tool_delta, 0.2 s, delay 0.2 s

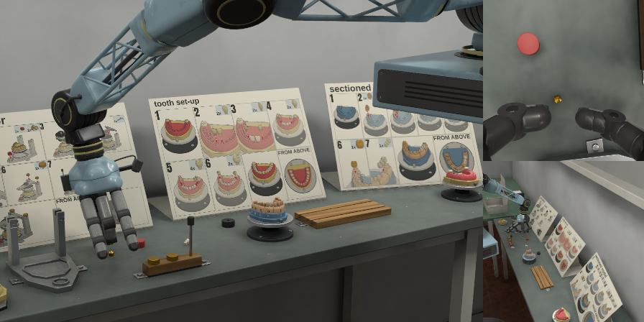R -267 564 1551, 18 98 -5, 32 -11 -94, 24, tips 0 -25 158, 30 125 157, 0 22 160, -30 125 157. Camera 600, 0 25 97, 100 -1 0

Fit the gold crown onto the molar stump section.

R505496508500500501501t500500500i500500501m500500500r500500500
